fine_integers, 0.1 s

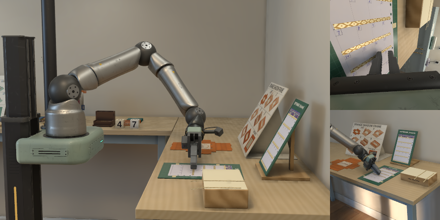R 507 -101 826, -1 -81 -59, 0 -59 81, 13. Camera 545 -1537 1178, -9 99 -12, 100 9 0
50691,-10084,82630,22005,-71,-59,1300

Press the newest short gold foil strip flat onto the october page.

50634,-11638,82731,22011,-75,-62,1359
